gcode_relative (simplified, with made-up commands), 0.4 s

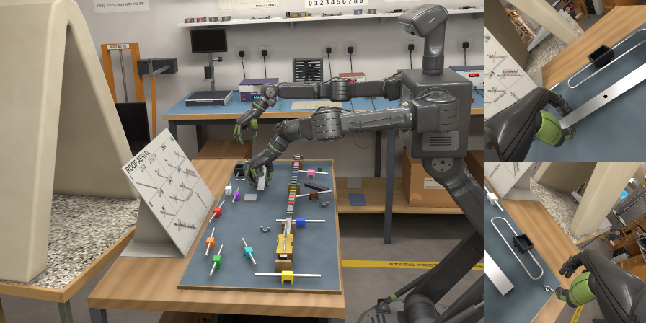R 681 -300 106, 1 1 -100, 94 35 1, 25, tips 15 27 125, 23 66 126, 6 67 125, -10 40 66, -21 39 60. L 597 -9 30, -1 0 -100, -100 -6 1, 28, tips 15 -24 125, 24 -67 126, 7 -68 125, -9 -40 57, -22 -41 51. Base. Camera 385 1707 683, 15 -94 -31, -99 -14 -5

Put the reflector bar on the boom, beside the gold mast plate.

T1 G91 G1 X0.6 Y-0.2 Z14.6 A0.0 B0.0 C0.0 S24.9
T2 G91 G1 X0.1 Y-8.0 Z19.0 A0.0 B0.0 C0.0 S36.5
T2 M100 (thumb) 0.0 0.1 0.4
T2 M100 (index) -0.1 -1.8 0.3
T2 M100 (middle) 0.0 -1.6 0.1
T2 M100 (ring) -0.5 0.4 4.8
T2 M100 (little) 0.9 1.1 5.1
